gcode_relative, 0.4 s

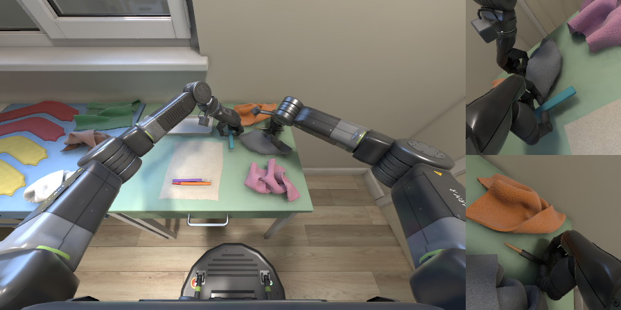R 641 -174 756, 0 0 -100, 99 -16 0, 1, tips 17 35 106, 19 56 108, 7 45 64, -10 42 58, -22 41 52. L 585 8 782, 0 0 -100, -9 100 0, 4, tips 18 -33 106, 18 -60 108, 6 -44 65, -10 -43 57, -22 -42 52. Base. Head 0 48. Camera 130 -1 1291, 58 0 -82, 0 -100 0

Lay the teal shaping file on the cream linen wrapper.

T1 G91 G1 X0.0 Y0.0 Z0.0 A0.0 B0.0 C0.0 S0.0
T2 G91 G1 X-14.4 Y15.3 Z11.7 A-0.4 B0.0 C10.9 S0.0
